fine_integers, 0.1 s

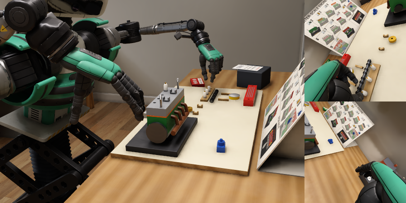R 458 -397 1028, 1 1 -100, 87 50 1, 96, tips 15 -12 123, 21 106 124, 4 106 125, -13 107 122, -28 104 102. L 489 377 881, 0 -1 -100, -78 63 0, 11, tips 15 -28 125, 16 -66 126, 6 -43 74, -10 -40 66, -21 -39 60. Base. Camera 759 -907 1256, -35 87 -34, 93 36 -6
45844,-39746,102783,15732,27179,125,9600,1497,-1203,12307,2111,10564,12424,396,10633,12533,-1254,10668,12163,-2815,10436,10223,48940,37741,88127,13553,-28279,84,1137,1499,-2810,12485,1552,-6577,12575,617,-4316,7419,-973,-3984,6565,-2133,-3912,5959,0,0,0

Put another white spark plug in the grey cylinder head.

45861,-39793,102755,15733,27183,120,9600,1492,-1201,12307,2112,10562,12425,393,10631,12533,-1256,10666,12164,-2816,10434,10224,49029,38285,87890,13423,-28362,17,1104,1489,-2835,12481,1542,-6541,12569,634,-4323,7404,-976,-3975,6564,-2076,-3932,5903,-2,-1,-1
